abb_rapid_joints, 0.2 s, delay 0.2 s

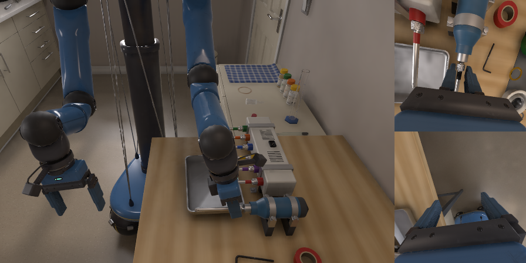R joints 3 34 87 9 -108 -166, 652 -212 956, 21 13 -97, -21 -96 -18, 94. L joints -9 52 48 -15 -94 -93, 730 172 935, 13 24 -96, 98 -19 9, 24. Torso joints 660. Camera 1108 -27 1520, -76 19 -62, 23 97 1
T_ROB_R: MoveAbsJ [2.8,33.8,86.6,8.5,-108.1,-166.1], vmax, fine, tool0;
T_ROB_R: g_MoveTo 94.0;
T_ROB_L: MoveAbsJ [-9.0,52.3,47.6,-15.2,-94.2,-93.5], vmax, fine, tool0;
T_ROB_L: g_MoveTo 23.5;
Set_torso [659.9];

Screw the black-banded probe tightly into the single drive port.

T_ROB_R: MoveAbsJ [2.7,33.8,86.8,8.5,-108.2,-166.1], vmax, fine, tool0;
T_ROB_L: MoveAbsJ [-8.7,35.1,75.3,-14.5,-83.3,-90.7], vmax, fine, tool0;
T_ROB_L: g_MoveTo 26.6;
